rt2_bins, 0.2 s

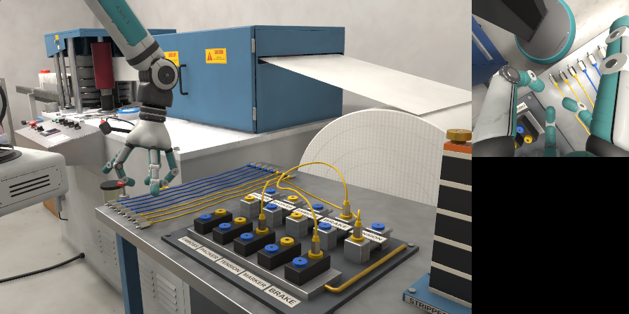R 332 -126 900, -25 7 -97, 92 -29 -26, 41, tips 0 -29 133, 113 -36 129, 17 23 133, -16 23 133, -112 -37 129. Base. Camera -288 -756 1189, 82 50 -26, 51 -86 -3

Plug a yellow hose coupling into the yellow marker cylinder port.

0 129 128 103 127 128 126 189 128 128 128 128 128 128 128 128 128 128 128 128 128 128 128 128 128 128
